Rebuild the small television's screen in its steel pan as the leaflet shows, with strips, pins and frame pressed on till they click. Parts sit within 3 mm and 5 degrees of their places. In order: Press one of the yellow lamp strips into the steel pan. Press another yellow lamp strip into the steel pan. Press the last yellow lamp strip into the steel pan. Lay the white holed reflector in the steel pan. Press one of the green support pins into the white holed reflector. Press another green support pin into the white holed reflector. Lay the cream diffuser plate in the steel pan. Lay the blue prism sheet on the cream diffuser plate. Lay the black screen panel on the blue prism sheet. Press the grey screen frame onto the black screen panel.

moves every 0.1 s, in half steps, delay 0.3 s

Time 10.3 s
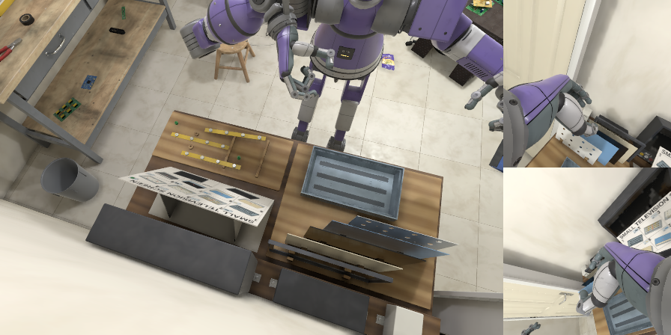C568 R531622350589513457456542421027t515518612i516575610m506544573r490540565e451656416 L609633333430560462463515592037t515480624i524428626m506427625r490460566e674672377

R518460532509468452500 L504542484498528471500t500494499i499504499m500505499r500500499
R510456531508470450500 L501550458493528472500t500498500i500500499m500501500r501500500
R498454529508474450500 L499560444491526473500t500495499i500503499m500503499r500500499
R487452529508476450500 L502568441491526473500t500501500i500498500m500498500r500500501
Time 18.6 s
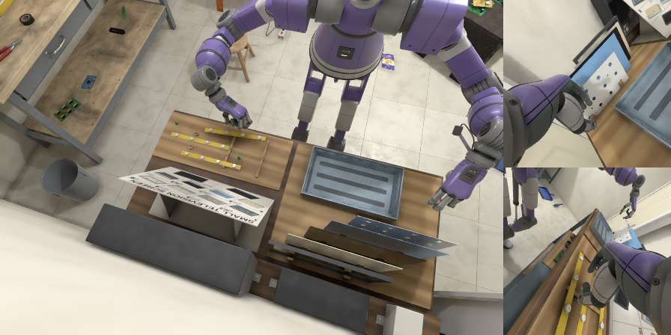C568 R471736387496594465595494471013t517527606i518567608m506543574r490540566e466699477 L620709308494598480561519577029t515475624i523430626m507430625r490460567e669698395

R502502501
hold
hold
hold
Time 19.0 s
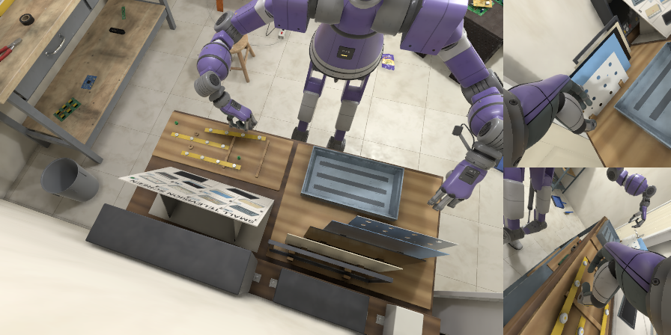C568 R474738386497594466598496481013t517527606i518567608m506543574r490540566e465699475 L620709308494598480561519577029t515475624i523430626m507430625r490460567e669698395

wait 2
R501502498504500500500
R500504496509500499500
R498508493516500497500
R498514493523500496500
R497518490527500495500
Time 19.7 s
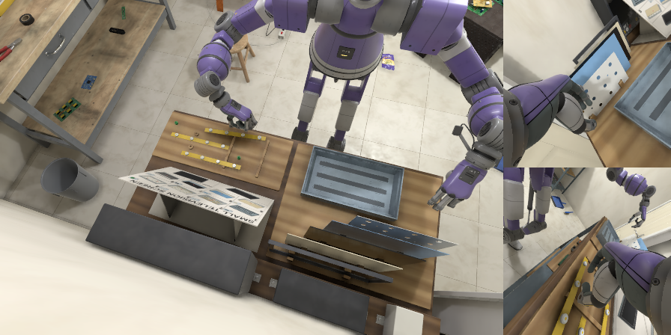C568 R474738386498595468598496481013t517527606i518567608m506543574r490540566e464699473 L620709308494598480561519577029t515475624i523430626m507430625r490460567e669698395

R498520489530500494500
R498518489529500496500
R499514491523500496500
R500514496514500497500
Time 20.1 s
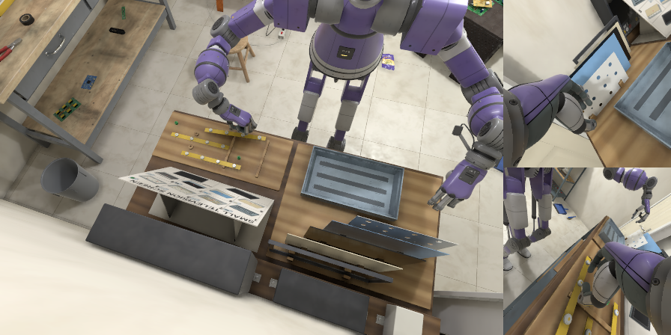C568 R474741385500598481598496480013t517527606i518567608m506543574r490540566e461698467 L620709308494598480561519577029t515475624i523430626m507430625r490460567e669698395

R501516498507500498500
R500518500
R500516500
R500510500
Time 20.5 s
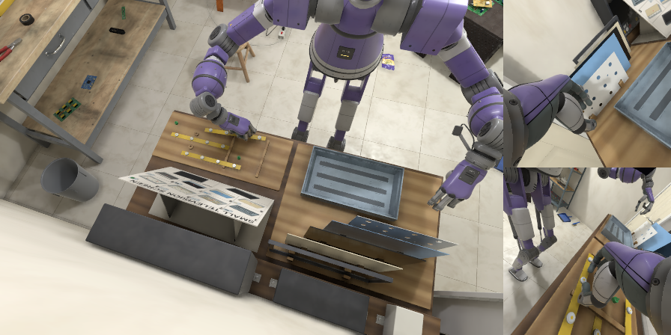C568 R474745384504600499598496480013t517527606i518567608m506543574r490540566e460699457 L620709308494598480561519577029t515475624i523430626m507430625r490460567e669698395

hold
hold
hold
hold
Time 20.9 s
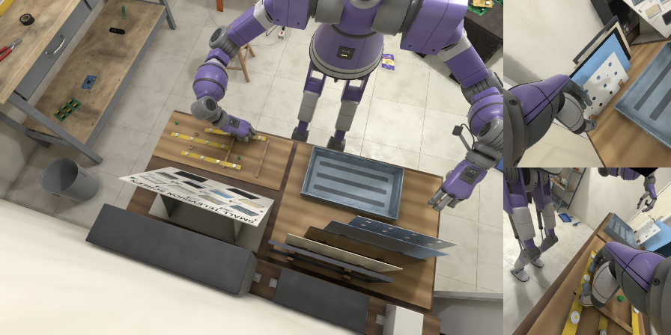C568 R474747384504600499598496480013t517527606i518567608m506543574r490540566e461700457 L620709308494598480561519577029t515475624i523430626m507430625r490460567e669698395

R500502500
hold
Rt500502501i500497500
Rt500504501i500495500
Ri500495500
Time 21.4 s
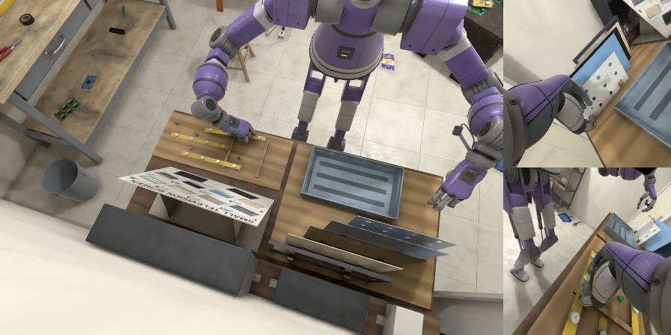C568 R474747384504600499598496480013t517527606i518567608m506543574r490540566e461700457 L620709308494598480561519577029t515475624i523430626m507430625r490460567e669698395

Rt500503500i500495500
Rt500502500i500495500
Rt500502500i501495500
Rt500503500i501494500
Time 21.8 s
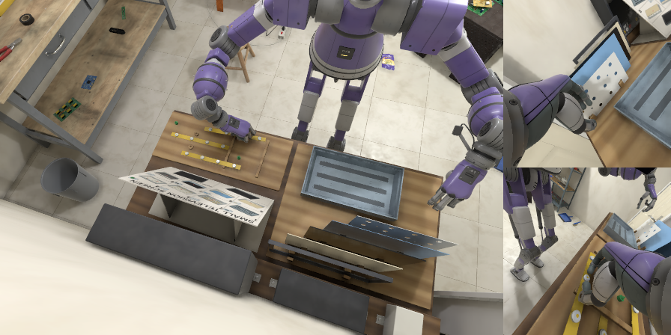C568 R474747384504600499598496480007t517531607i518562608m506543574r490540566e461700457 L620709308494598480561519577029t515475624i523430626m507430625r490460567e669698395

Rt500503500i500500499
hold
Rt501501499i501496498m500500499r500500499
R500502500t501502498i501494498m500500497r500500497
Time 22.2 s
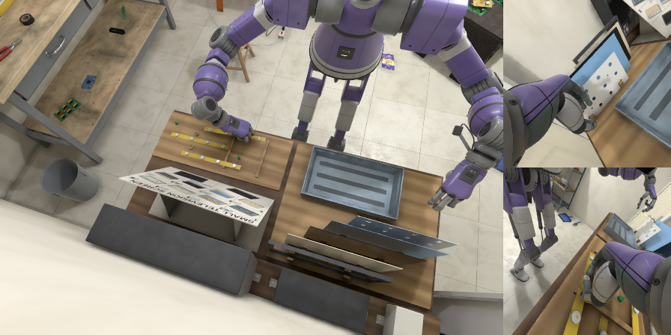C568 R474747384504600499598496480002t517533607i519558609m506543574r490540566e461700457 L620709308494598480561519577029t515475624i523430626m507430625r490460567e669698395

hold
Rt500504498m500500497r500500497
Ri501494498m500500497r500500497
Rt501505497i501494497m500500497
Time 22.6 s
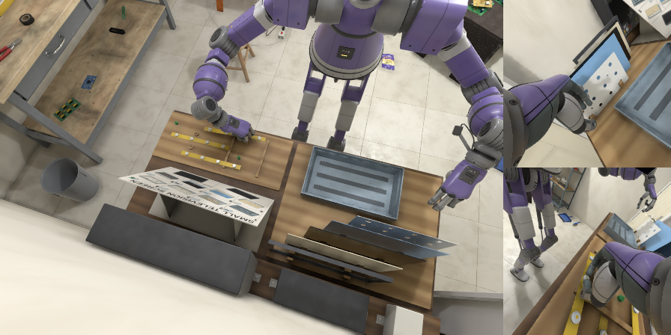C568 R474747384504600499598496480002t518533606i519558608m506543572r490540564e461700457 L620709308494598480561519577029t515475624i523430626m507430625r490460567e669698395

R500500500i501493497m500500497r500500497
R500494500t501506497m500500497
R497488501m500500497r500501497
R497484501t500503498i501495497m500500497
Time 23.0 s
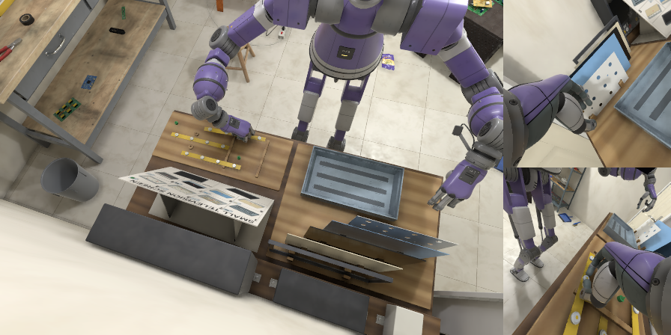C568 R474747384504600499598496480002t518534606i519557608m506544568r490540560e461700457 L620709308494598480561519577029t515475624i523430626m507430625r490460567e669698395

R500482500i501496498m500501498
R506480496r500501499
R514478492496500500500m500501500r500501500
R532474484489500502500i501495498
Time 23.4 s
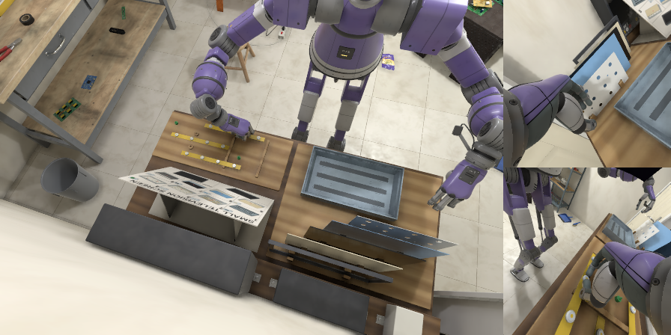C568 R474745384504600499598496480002t518534606i518557608m506544565r490541558e460699457 L620709308494598480561519577029t515475624i523430626m507430625r490460567e669698395

R550468474483502505500
R568464459478502507500
R581466453476502506500
R587476449476504506500
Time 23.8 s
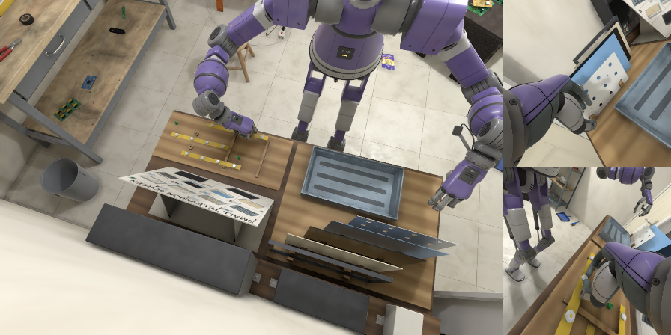C568 R478740382503600494598496480002t518534606i519557608m506545564r490542557e460699458 L620709308494598480561519577029t515475624i523430626m507430625r490460567e669698395

R590486446479504505500t500504498
R593494445482502504500i501494497
R593498445484502503500t500505497i501493496m500500499r500501499e546542451
R593500445484502503500t500506497
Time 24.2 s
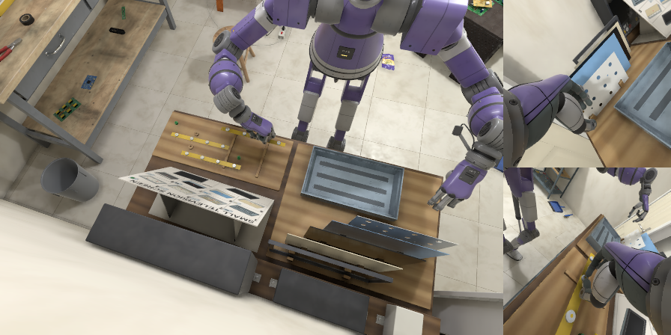C568 R495734371497597478598498478002t518534606i519557609m506545565r490542558e463703455 L620709308494598480561519577029t515475624i523430626m507430625r490460567e669698395

R593500445486504503500t500507496i501492495
R590500446491504501500t500508496i502491495m500500499r500500499
R591500444
R592500442501502498500e564520425
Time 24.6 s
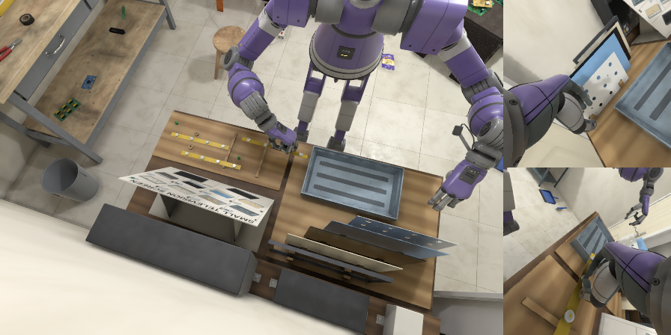C568 R517733357493594466597499476002t518534607i518557608m506545564r490543557e475713441 L620709308494598480561519577029t515475624i523430626m507430625r490460567e669698395

R590500441506502496500e569514423
R590498441510504495500
R590498441513504494500
R592500440515502493500e547474413
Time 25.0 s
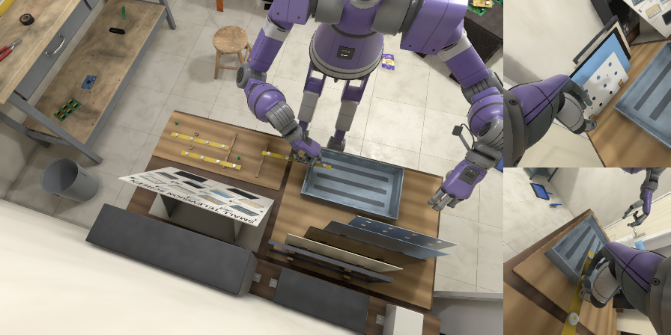C568 R536733345494594467597497474002t517534607i520557609m506545563r490543556e488717425 L620709308494598480561519577029t515475624i523430626m507430625r490460567e669698395

R592502440517502494500e533456410
R586506440520504492500e544456416
R586510440521504491500
R582516445522502491500
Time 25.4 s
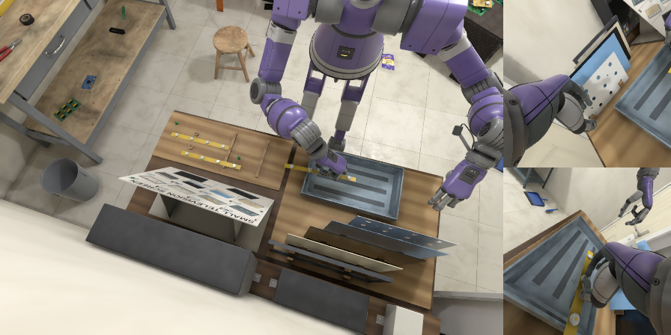C568 R552734334497597476596497472002t517534607i520557609m506545563r490543556e497714412 L620709308494598480561519577029t515475624i523430626m507430625r490460567e669698395

R570516453522502493500e558450440
R551514466517502494500e536454454
R525510477508502495500e519470473
R510506489e509488488
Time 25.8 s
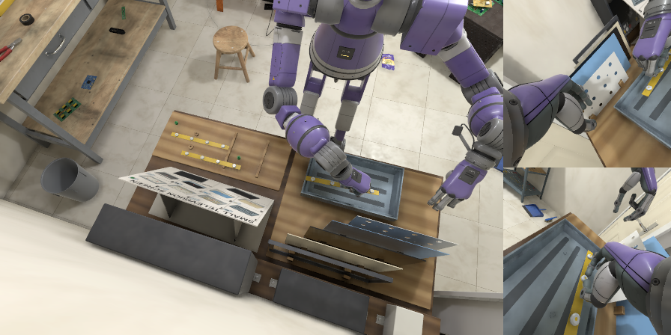C568 R570736323501600492595497470002t517534607i520557609m506545563r490543556e509706396 L620709308494598480561519577029t515475624i523430626m507430625r490460567e669698395

R503500497501500498500
hold
hold
hold
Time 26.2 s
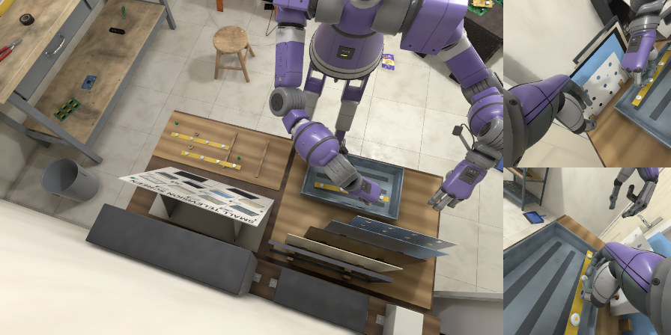C568 R576738319504600499595496469002t517534607i520557609m506545563r490543556e515698388 L620709308494598480561519577029t515475624i523430626m507430625r490460567e669698395

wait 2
R499514497500506500500e493500502
R500528496500510500500e487500501
R498538495500510500500e485500501
R498538495498508499500e489500502
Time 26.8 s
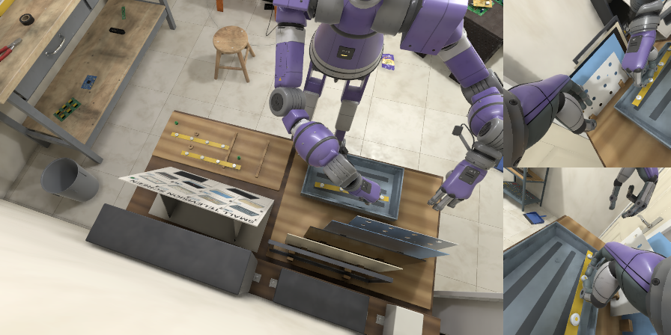C568 R576738319504600499595496469002t517534607i520557609m506545563r490543556e515698388 L620709308494598480561519577029t515475624i523430626m507430625r490460567e669698395

R499530497498506499500e491500501
R500520500t502508496i501491494e496498500
R499518502e496498499
R498514499e497496497
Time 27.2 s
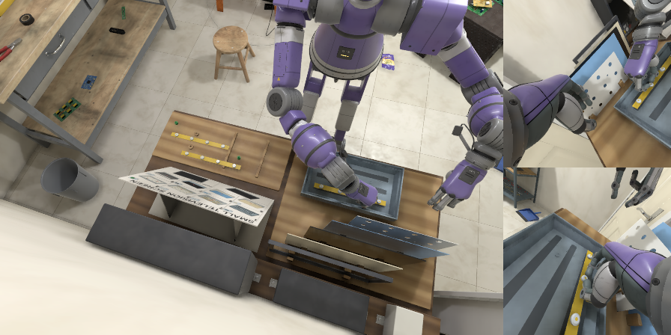C568 R575745318504600498592495462002t517534607i520557609m506545563r490543556e512698389 L620709308494598480561519577029t515475624i523430626m507430625r490460567e669698395

R497516501e497498497
R497520501e496498499
Rt502507498
R497518501
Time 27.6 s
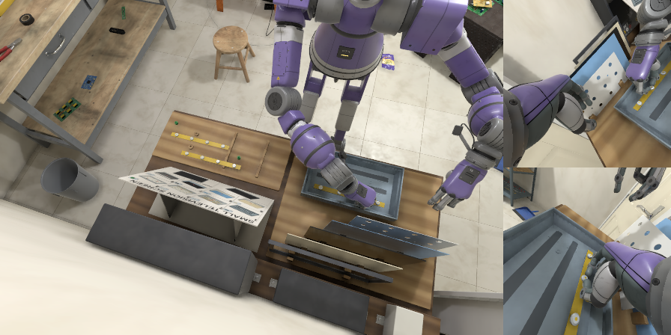C568 R575748318504600498592495462002t518534606i520557608m506545563r490543556e511697388 L620709308494598480561519577029t515475624i523430626m507430625r490460567e669698395

hold
hold
R497508501t501506498i500493497
R500500500500500500500t501502499i500497499
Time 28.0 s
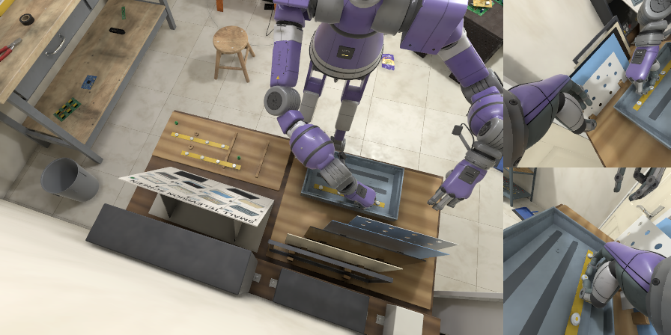C568 R576748318505600497592494462002t518533607i520557607m506545563r490543556e511697388 L620709309494598480561519577029t515475624i523430626m507430625r490460567e669698395

R500498500t500499500i500501500
R500496500t500498500
R500490500t500497500i500503500
R500482500t500497500i500505500m500500501r500499501
R500466500t500494500i499508500m500499505r500498505
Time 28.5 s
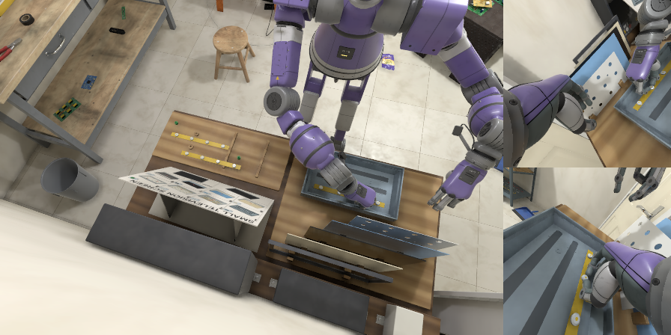C568 R575748318505600497592495462003t518533607i520557607m506545563r490543556e510697388 L620709308494598480561519577029t515475624i523430626m507430625r490460567e669698395

R495450502t500496500i498507500m500498507r500497506
R474438514490500503500m500499507r500498506
R445440527481500506500m500500506r500500505
R419458541476498508500i499501500r500500504
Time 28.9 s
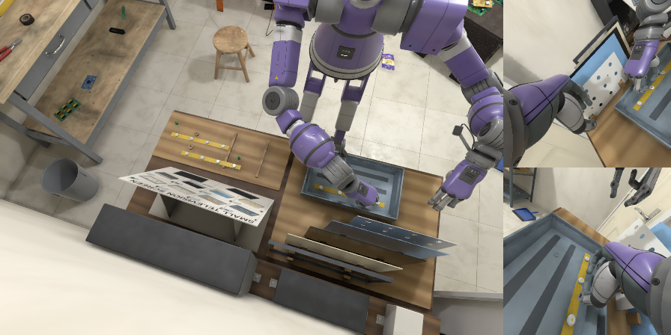C568 R575741318505600497592494462012t518527607i519565607m506543567r490541560e508695387 L620709308494598480561519577029t515475624i523430626m507430625r490460567e669698395

R404474548475498510500m500500503
R401488549480498508500
R397494549483498506500
R394498551487498506500e408492575
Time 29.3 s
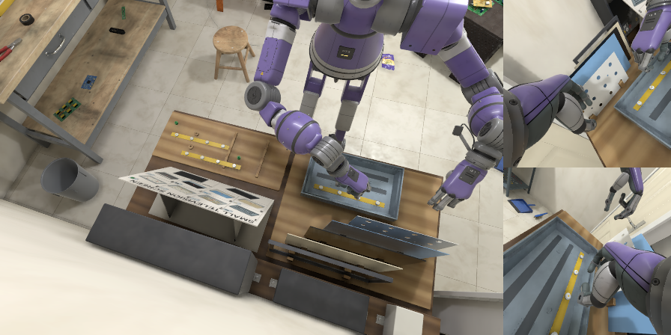C568 R560731325499598481593493463014t518526607i517567607m506543573r490540565e490697396 L620709308494598480561519577029t515475624i523430626m507430625r490460567e669698395

R397500547490498505500
R397502547492498505500
R395502549490496505500
R395502549490496505500
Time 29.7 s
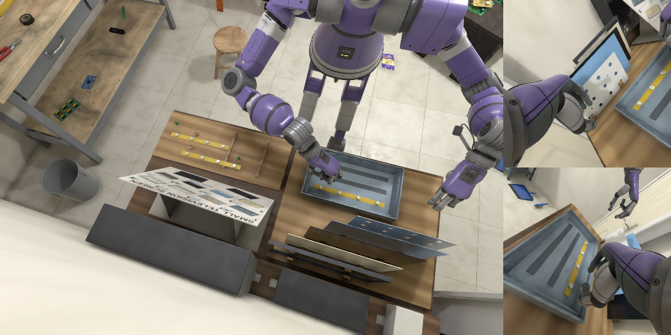C568 R541730334496596471593493465014t518526607i517567607m506543574r490540566e475697407 L620709308494598480561519577029t515475624i523430626m507430625r490460567e669698395

R395502549492498504500
R398502546495498502500
R395502547495498502500
R398502546
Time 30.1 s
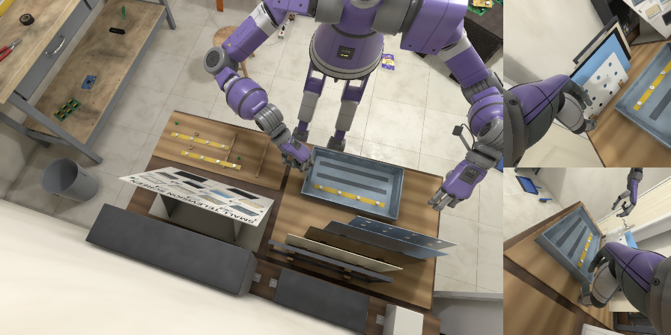C568 R517730345493593463594494467014t518526607i517567607m506543574r490540566e457690430 L620709308494598480561519577029t515475624i523430626m507430625r490460567e669698395

R396500545502498501500
R394500546
R395502547504498501500
R396502545504498501500
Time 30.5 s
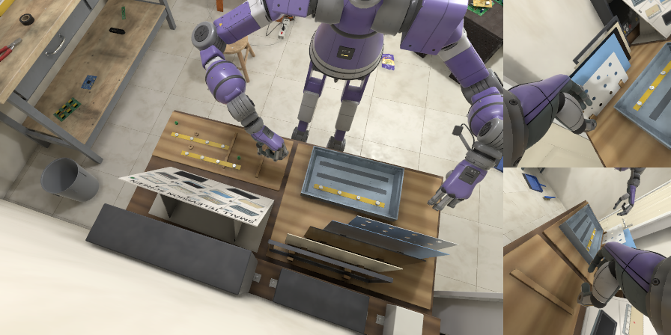C568 R498730354493592461595494468014t518526607i517567607m506543574r490540566e450683443 L620709308494598480561519577029t515475624i523430626m507430625r490460567e669698395

R396500545504498500500
R394502546504498500500
R398506546504498500500
R396516545
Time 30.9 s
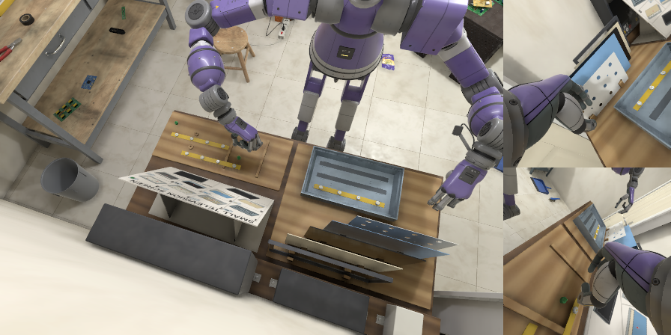C568 R473730365493593463595495470014t518526607i517567607m506543574r490540566e446670458 L620709308494598480561519577029t515475624i523430626m507430625r490460567e669698395

R401524544502498501500
R411534540502498501500e500500500
R424538532504498501500e501510492
R445530522
